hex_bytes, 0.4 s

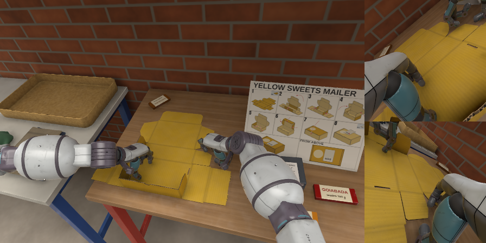R 21 830 627, -12 98 16, -62 -20 75, 26, tips 24 26 133, 25 91 135, 9 54 93. L -261 812 577, 0 100 0, -46 0 -89, 39, tips 22 -17 153, 21 -100 154, 9 -54 93. Base. Camera 835, -9 69 71, 99 12 0

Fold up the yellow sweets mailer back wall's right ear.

82B84480E800800800C7D8047F78108008008008008008008008018348008008009A8800800800800800800800800800800800800
